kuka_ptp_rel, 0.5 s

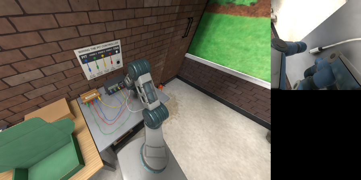R joints 26 -36 33 124 39 44 -37, 438 -198 37, -33 -52 -79, 81 27 -52, 30, tips 0 -39 158, -16 0 125, 0 10 158, 23 0 96. Torso joints 565. Base. Camera 15 131 738, 64 -27 -72, -39 -92 0

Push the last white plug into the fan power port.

PTP_REL {A1 0.10, A2 0.08, A3 0.35, A4 -0.13, A5 -0.10, A6 -0.27, A7 0.02}
GRIP(23.2)
SET_middle({middle_x 0.0, middle_y -8.9, middle_z -5.0})
